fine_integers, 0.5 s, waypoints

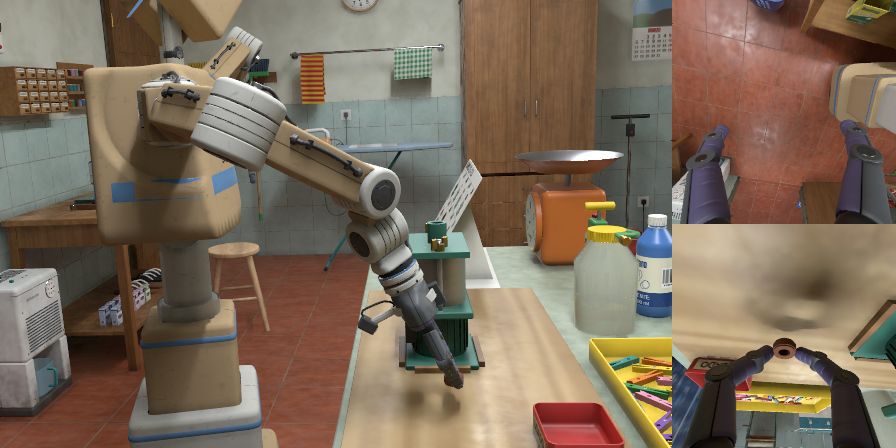R 406 -483 65, 43 -8 -90, 18 98 0, 23, tips 0 -20 146, 0 20 146. L 166 714 232, 0 0 -100, 0 -100 0, 126, tips 0 75 146, 0 -74 147. Base. Camera 117 -1365 470, 14 97 -19, 99 -15 -5
40571,-48269,6512,2461,26806,-576,2321,0,-1977,14583,0,2005,14606,16598,71351,23173,31402,9,-19,12610,0,7456,14602,0,-7409,14653,0,0,0

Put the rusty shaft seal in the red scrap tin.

48061,-58481,7422,2999,26722,-724,778,0,-1416,14432,0,1134,14339,16624,71330,23180,31397,11,-23,12610,0,7456,14602,0,-7409,14653,-5,-7,-3
